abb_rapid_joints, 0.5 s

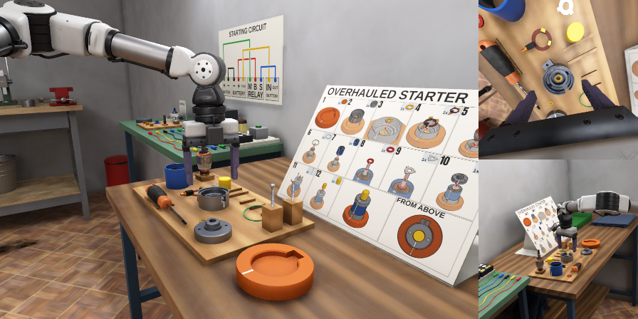R joints -42 108 102 105 75 74 -117, 729 -78 82, 0 -1 -100, 85 -52 0, 88. Torso joints 609. Camera 241 -568 298, 74 63 -25, 64 -77 -2
MoveAbsJ [-41.9,108.2,102.0,104.9,74.7,73.9,-117.3], vmax, fine, tool0;
g_MoveTo 88.0;
Set_torso [608.5];

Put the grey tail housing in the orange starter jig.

MoveAbsJ [-40.9,105.2,105.9,104.0,78.3,71.0,-117.9], vmax, fine, tool0;
